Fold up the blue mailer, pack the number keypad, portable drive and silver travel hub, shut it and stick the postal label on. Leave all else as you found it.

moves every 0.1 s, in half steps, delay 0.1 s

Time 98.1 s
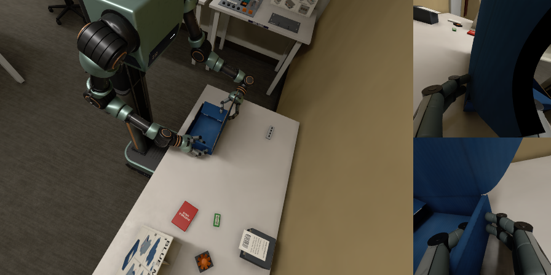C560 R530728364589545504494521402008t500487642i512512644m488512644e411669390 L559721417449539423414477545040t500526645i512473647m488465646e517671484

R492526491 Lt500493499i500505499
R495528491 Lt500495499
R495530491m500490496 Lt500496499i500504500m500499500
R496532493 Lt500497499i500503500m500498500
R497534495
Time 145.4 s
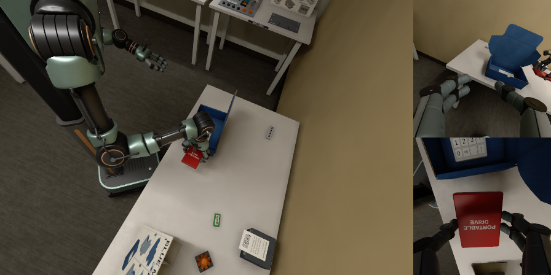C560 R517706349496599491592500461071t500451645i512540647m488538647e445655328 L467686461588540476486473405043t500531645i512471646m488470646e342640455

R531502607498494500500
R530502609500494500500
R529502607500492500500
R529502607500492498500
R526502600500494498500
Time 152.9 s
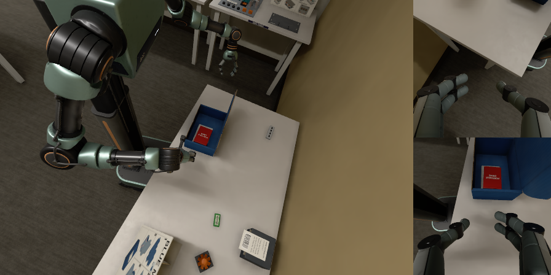C560 R503701337522585548595492469044t500469645i512530646m488530647e410649316 L576718488500594465400500499049t500534645i512467646m488468646e500639502

B543495423
B542495425
B540495428
B537496433
B534497439
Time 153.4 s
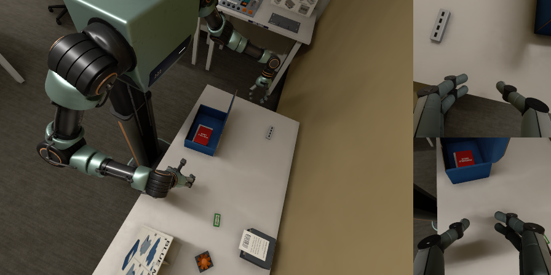C560 R503701315533585541584492447044t500469645i512530646m488530647e409648318 L611718443491594467403500524049t500534645i512467646m488468646e537639479

B530497446
B526497454
B521498464
B516499472
B510500481
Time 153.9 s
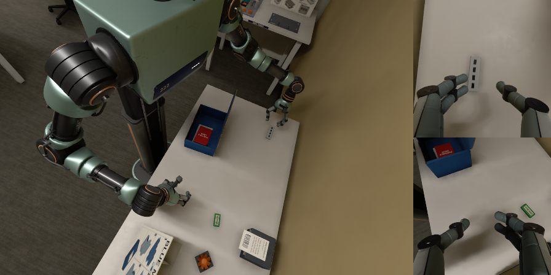C560 R500702299540585534573493432044t500469645i512530646m488530647e407648320 L630718405485594469409500542049t500534645i512467646m488468646e567639450

B504500491
hold
hold
hold
hold
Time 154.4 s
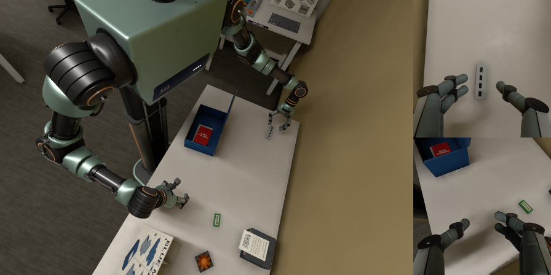C560 R499701299541585533572492431044t500469645i512530646m488530647e407648320 L631717403485594469410500543049t500534645i512467646m488468646e569639448

hold
hold
hold
hold
hold
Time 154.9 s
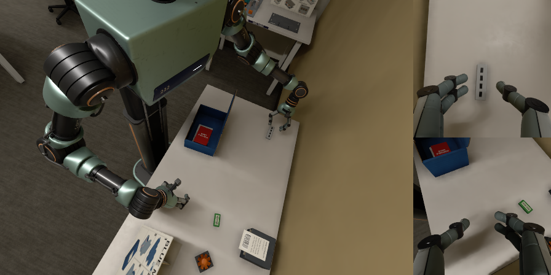C560 R500702298541585533572492431044t500469645i512530646m488530647e407649320 L631718402485594469410500543049t500534645i512467646m488468646e569639448

L497526500515500492500
L497556497529500486500
L498562493529500486500
L498556496525500487500
L499548499515500492500
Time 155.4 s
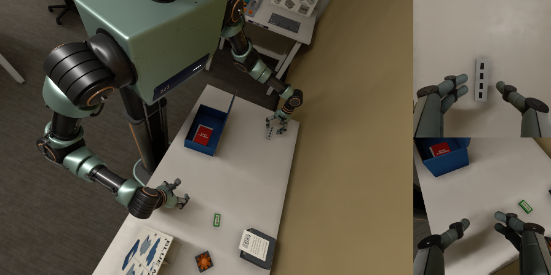C560 R499702298541585533572492431044t500469645i512530646m488530647e407649320 L631730402494599488410500543049t500534645i512467646m488468646e566645438

L496536502505500497500t500497500i500503500m500504500
L497518503t500496500i500504500
Lt500496500i500504500m500505500
Lt500496500i500504500m500504500
L497502500t500496500i500504500m500504500
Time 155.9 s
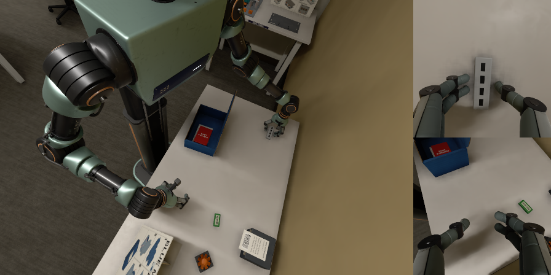C560 R499701299541585533572492431044t500469645i512530646m488530647e407648320 L631735402496599490410501543042t500530645i512470646m488471646e566646435

Lt500496500i500504500m500504500
Lt500496500i500504500
Lt500496501i500504501m500504501
Lt500496501i500504501
Lt500496500i500504500m500504500
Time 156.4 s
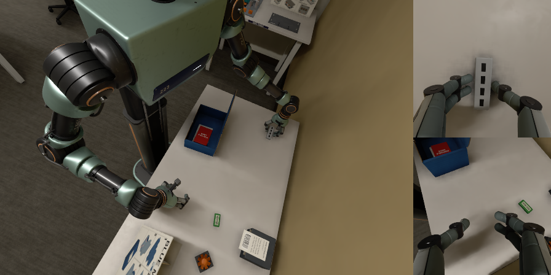C560 R499702298541585533572492431044t500469645i512530646m488530647e407649320 L632735402496599490410501543031t500524646i512476647m488474646e566646435

Lt500494500i500506500m500505500
L495502503t500499500i500501500m500505500
hold
Lt500496499i500504499m500501500
Lt500489496i500509497m500505498
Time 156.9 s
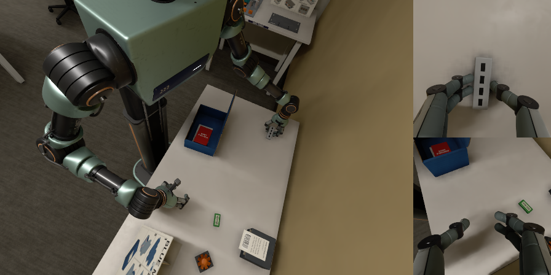C560 R499702298541585533572492431044t500469645i512530646m488530647e407649320 L632735402496599490410501543028t500522646i512478647m488477647e566646435

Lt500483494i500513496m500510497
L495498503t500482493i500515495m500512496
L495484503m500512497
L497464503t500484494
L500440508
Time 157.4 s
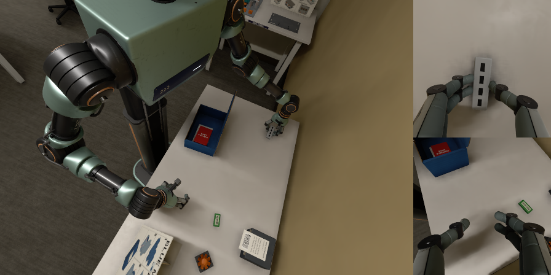C560 R500701298541585533572492431044t500469645i512530646m488530647e407649320 L631732402496599490410500543025t500520645i512478647m488477646e565646438

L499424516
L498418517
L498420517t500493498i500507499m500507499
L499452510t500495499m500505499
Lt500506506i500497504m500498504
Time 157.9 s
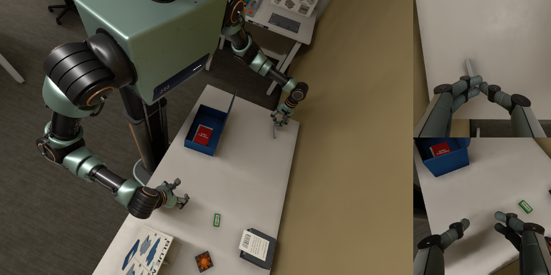C560 R499701299541585533572492431044t500469645i512530646m488530647e407649320 L631714406496599491410501543000t500503640i512493643m488490643e566640449

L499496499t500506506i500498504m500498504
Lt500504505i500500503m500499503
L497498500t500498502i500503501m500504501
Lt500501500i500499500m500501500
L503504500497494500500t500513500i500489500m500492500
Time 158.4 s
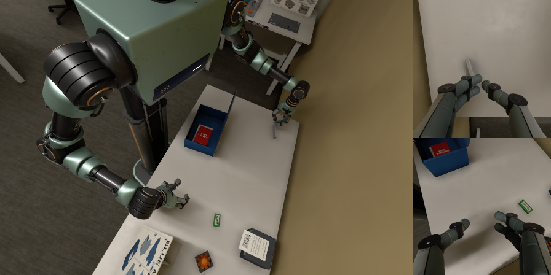C560 R499701298541585533572492431044t500469645i512530646m488530647e407649320 L631713406496599490410500543000t500507646i512492647m488490647e566639450

L510512498493486502500t500518500i500484500m500486500
L513518498489480503500t500515500i500486500
L513520498489480503500
L513520498489480503500
L511520497487480502500
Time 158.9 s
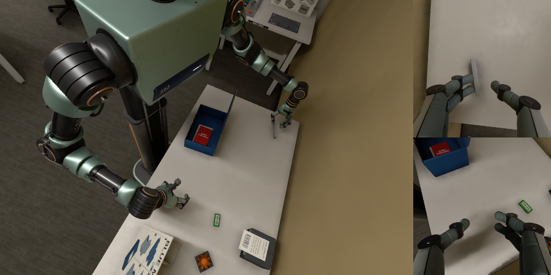C560 R499702298541585533572492431044t500469645i512530646m488530647e407649320 L635718405495598481404500528031t500525646i512476647m488477647e568640448

L510520498487480502500
L513520498490480502500
L510526498493484502500
L501536499
L499540499
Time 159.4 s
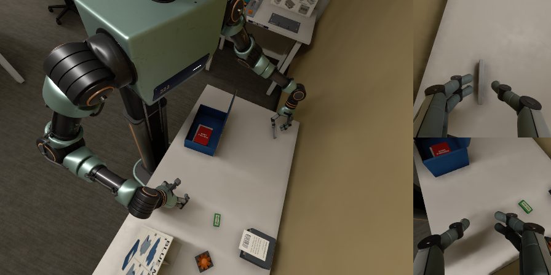C560 R499701299541585533572492431044t500469645i512530646m488530647e407649320 L638725404496596473401500514032t500525646i512476647m488476647e569640445

L497540500
L499528501
hold
hold
Lt500497500i500502500m500503500
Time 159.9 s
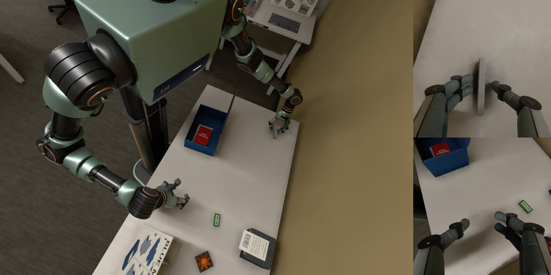C560 R499701298541585533572492431044t500469645i512530646m488530647e407649320 L638732404496596473401500514032t500525646i512476647m488476647e570642439

Lt500494500i500506500m500506500
hold
Lt500494500i500506500m500506500
Lt500494500i500506500m500506500
Lt500494500i500506500m500506500
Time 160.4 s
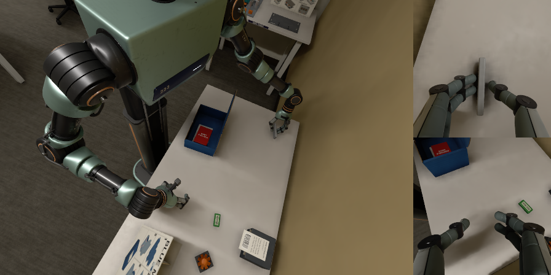C560 R499701299541585533572492431044t500469645i512530646m488530647e407649320 L638732404496596473401500514018t500518646i512482647m488483647e570642439

Lt500494500i500506500m500506500
Lt500494500i500506500m500506500
Lt500499499i500503499m500502499
Lt500493496i500505497m500506497
Lt500485492i500511494m500512494
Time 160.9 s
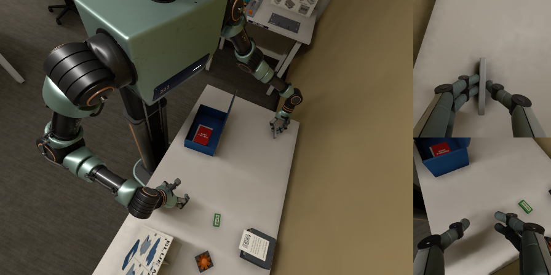C560 R499701299541585533572492431044t500469645i512530646m488530647e407649320 L638732404496596473401500514009t500514646i512488647m488488647e570642439

Lt500478489i500516493m500517493
Lm500517492
L497484500
L497466500i500516493
L499446501
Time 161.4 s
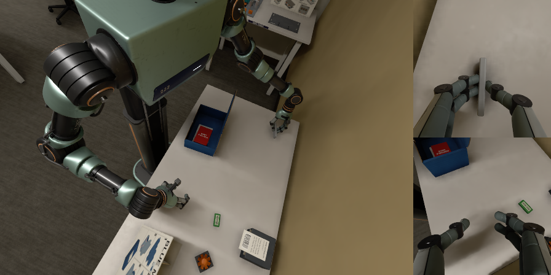C560 R500701298541585533572492431044t500469645i512530646m488530647e407649320 L638729404496596473401500514006t500512645i512488646m488489647e570642441

L499432501
L499422501
L497420500
L496442499
L497476500
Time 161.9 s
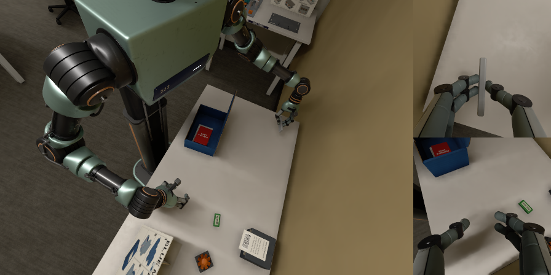C560 R499701299541585533572492431044t500469645i512530646m488530647e407649320 L638711404496596473401500514006t500512645i512488646m488489647e569636452

hold
hold
hold
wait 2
L497496503
hold
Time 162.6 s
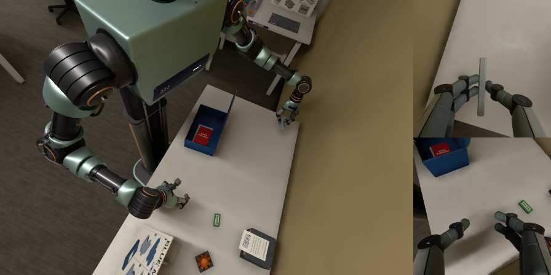C560 R499701299541585533572492431044t500469645i512530646m488530647e407649320 L638711404496596473401500514006t500512645i512488646m488489647e570636453

hold
L497496500
B495497506
B484491519
B471483534
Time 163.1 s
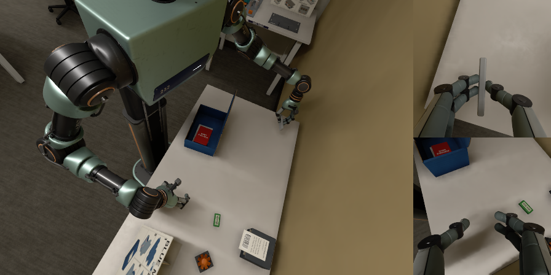C560 R500702299540585534573493432044t500469645i512530646m488530647e406648319 L635711409496596473401499511006t500512645i512488646m488489647e565635456

B460476547
L484490504 B453471557
B451470559
B454471556
B462476547
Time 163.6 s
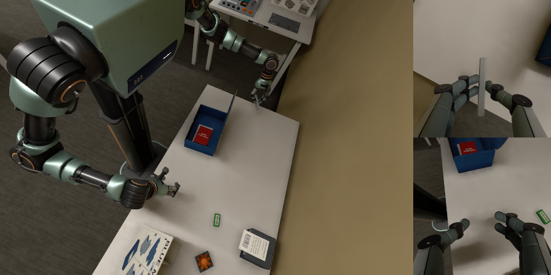C560 R485701310533585541585492448044t500469645i512530646m488530647e392648310 L597710444503596472400500492006t500512645i512488646m488489647e521635476

B473483534
B486492518
hold
hold
hold
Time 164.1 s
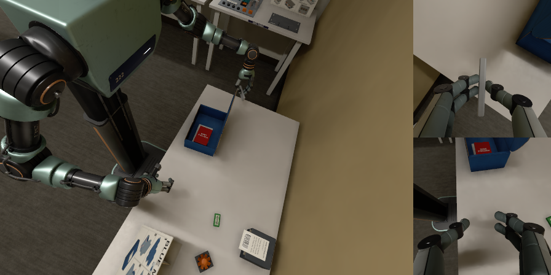C560 R483701312530585543588492454044t500469645i512530646m488530647e389649307 L585710453504596473401500485006t500512645i512488646m488489647e506636480

hold
hold
hold
hold
hold
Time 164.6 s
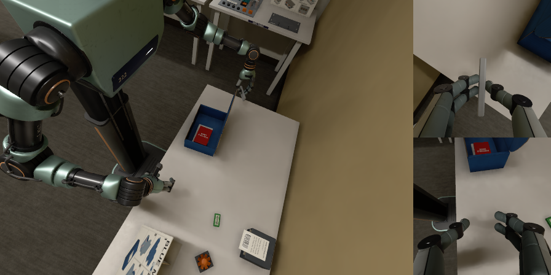C560 R482701312530585543588492454044t500469645i512530646m488530647e388648307 L585710453504596473401500485006t500512645i512488646m488489647e506635480

hold
L493498500500496500500
L455498492500476500500
L415496484502456499500
L393494486502450499500
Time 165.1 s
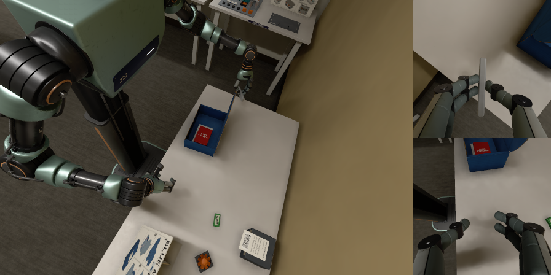C560 R483702312530585543588493454044t500469645i512530646m488530647e388649307 L577711452509596475405500468006t500512645i512488646m488489647e498632488

L394492488499452498500
L398494476497452499500
L405496460497452502500
L411498444498452501500
L427496435498452501500
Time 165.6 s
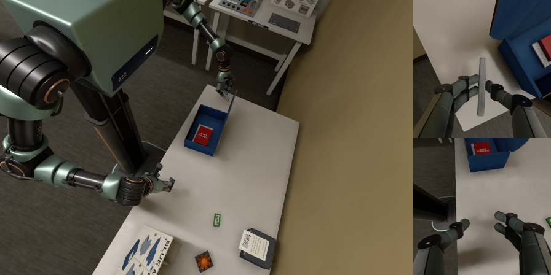C560 R483701312530585543588492454044t500469645i512530646m488530647e388649307 L550710443519596480428501431006t500512645i512488646m488489647e483621501

L446496428498452501500
L461498423500456500500
L474498420500460500500
L476500416501466502500
L478504415501472502500
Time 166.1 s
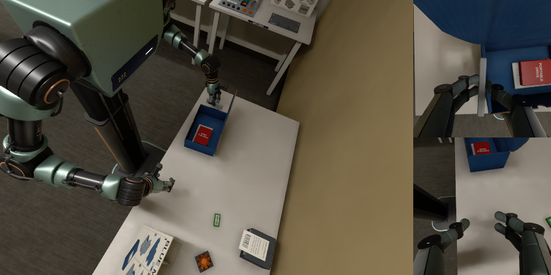C560 R483701312530585543588492454044t500469645i512530646m488530647e388649307 L541709425525596488457500410006t500512645i512488646m488489647e465641483

L481516420500480500500
L483532431500488500500
L489554455500494500500
L496570479
L500568496
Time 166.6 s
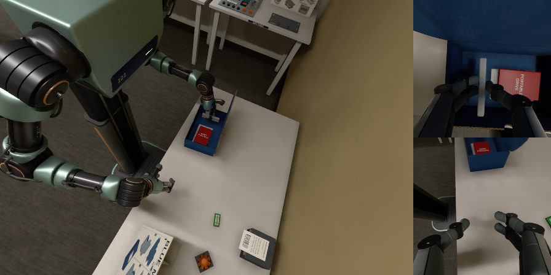C560 R483702312530585544588492454044t500469645i512530646m488530647e388649307 L537720408526596492470500405006t500512645i512488646m488489647e450655446

L501558502
L499544503
L500528500t500486494i500511495m500512495
L500514500t500496499i500503499m500504499
Lt500501500i500499500m500499500
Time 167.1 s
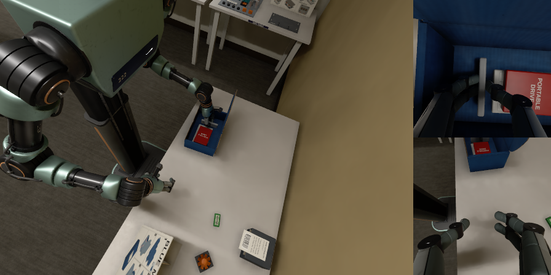C560 R483702312530585543588492454044t500469645i512530646m488530647e388649307 L537731408526596492470500405007t500512645i512488646m488489647e452656445

Lt500502500i500498500m500498500
Lt500503500i500497500m500497500
Lt500504500i500496500m500495500
Lt500509500i500492500m500491500
L498498501t500507500m500493500
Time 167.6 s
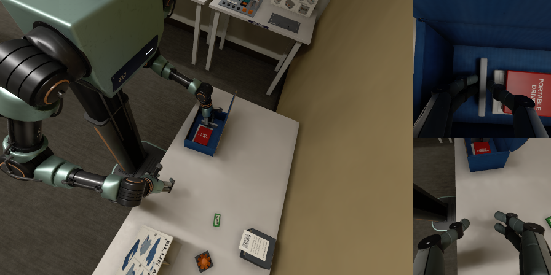C560 R483702312530585543588492454044t500469645i512530646m488530647e388649307 L537732408526596492470500405016t500517646i512484646m488484647e452656445

hold
Lt500504500
L498494501
L500474500t500503500
L500448500
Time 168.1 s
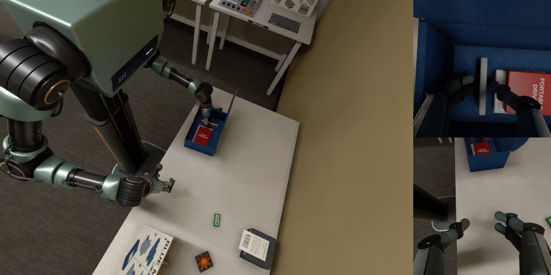C560 R483702312530585543588492454044t500469645i512530646m488530647e388649307 L537730408526596492470500405028t500523645i512478647m488478647e452655445

L498420501t500499500
L493404507t500499500
L486406527
L483420541
L488454531
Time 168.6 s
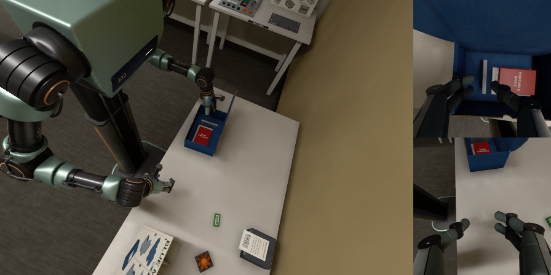C560 R483702312530585544588492454044t500469645i512530646m488530647e388649307 L535707412526596492470500405028t500523645i512478647m488478647e449652455

L496486512
hold
hold
hold
hold
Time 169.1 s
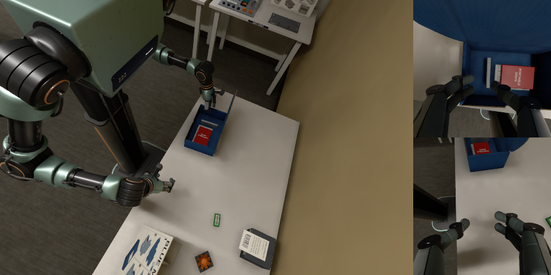C560 R483702312530585544588492454044t500469645i512530646m488530647e388649307 L534705414526596492470500405028t500523645i512478647m488478647e450652457

hold
L501500502
hold
L500500500
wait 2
B500505502
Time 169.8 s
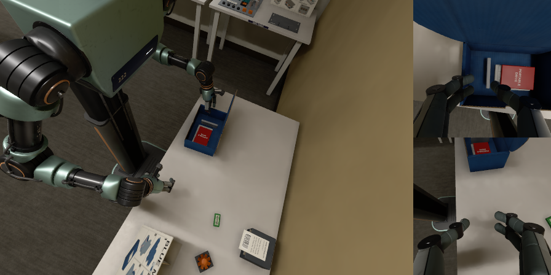C560 R483701312530585543588492454044t500469645i512530646m488530647e388649307 L535705414526596492470500405028t500523645i512478647m488478647e450652457

B500516507
B501532514
B501546521
B501555525
B500557525
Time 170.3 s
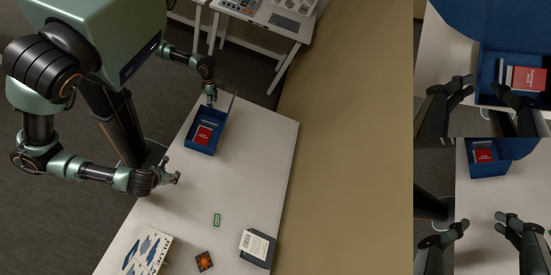C560 R492702327528585545591492458044t500469645i512530646m488530647e401649321 L539705431527596494475501403028t500523645i512478647m488478647e454652475

B500554524
B500544520
B500531515
B500514507
hold
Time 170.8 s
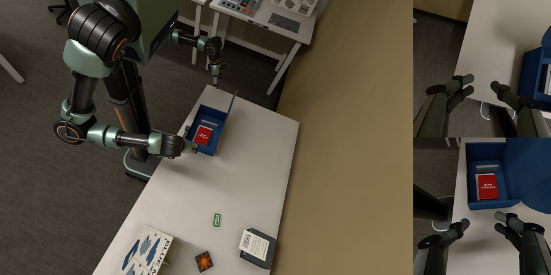C560 R507701356524585546593492465044t500469645i512530646m488530647e413648337 L546706463527596494482499402028t500523645i512478647m488478647e456652494

hold
hold
hold
hold
hold
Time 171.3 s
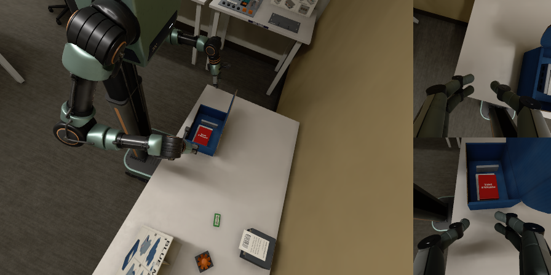C560 R506702354524585547593492465044t500469645i512530646m488530647e413649337 L545705461527596495482500402028t500523645i512478647m488478647e456652494

hold
hold
hold
R517454499508500498500t500501500i500499500m500498500 L508458483493518503500t500499500i500501500m500502500
R536406501514502498500t500510500i500490500m500495500 L517418470484538508500t500498500m500503499
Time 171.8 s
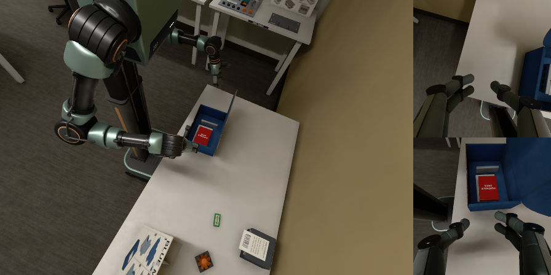C560 R506701354524585548593493465044t500469645i512530646m488530647e414648335 L545705461526596494480499402028t500523645i512478647m488478647e458652496

R545388501519502498500t500507500m500495500 L521402464479546507500t500494499i500505499m500506499
R545390501519502498500i500495500m500495500 L520404462478546506500t500499500i500501500m500502500
R545390501521500497500t500503500i500497500m500495500 L517402461478548504500t500495499i500504499m500504499
R545398501522498496500m500495500 L515404462477546502500t500501501i500499501m500497501
R560418501529498496500t500504499i500496499m500498499 L517404461476548500500m500497500
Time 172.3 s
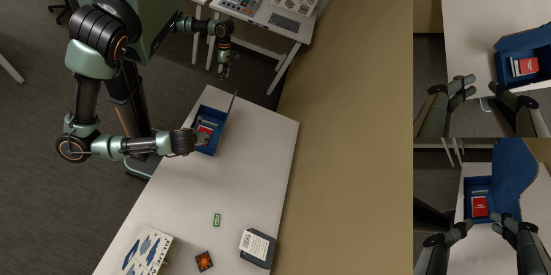C560 R517674355527576559593496463029t500477645i512522646m488524647e423644319 L550681451515594470446483418021t500520645i512481646m488483646e478649513

R580442501537496494500t500501500i500499500m500498500 L520410458472552496500
R598470501542492491500t500504499i500497499m500497499 L522432452465558492500
R596494502540492490500t500500501i500501501m500499501 L525458449462560489500t500501500
R561500503527494492500 L525478444460560485500
R516500501 L521494446459556482500
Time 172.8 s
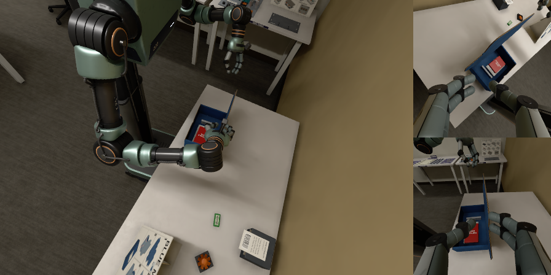C560 R541660355527548584595503468022t500480645i512519646m488520646e451651324 L556661437495579439410470468024t500521646i512480647m488480646e501645515

Rt500499500 L518500448456554476500
L518500448454554473500
L520502447453550471500
L521502451454544473500
L514502469471526480500
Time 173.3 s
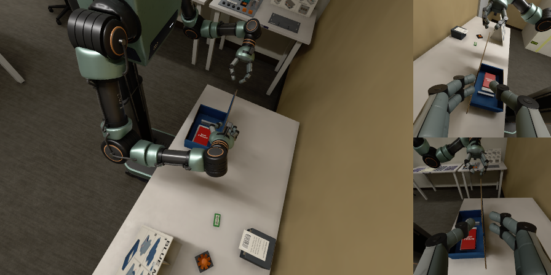C560 R541660355527547584595502469024t500479646i512520647m488520647e451651324 L562660422475553419403490523024t500521646i512480647m488480646e507652497

R500498500
L496498502499500498500
hold
hold
hold
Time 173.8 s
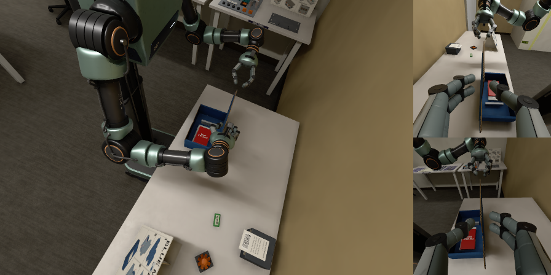C560 R542660355527547584595502469024t500479645i512520647m488520647e451651324 L563660419471547416405498531024t500521646i512480647m488480646e507652495

hold
R499498503 L498498501
hold
hold
hold
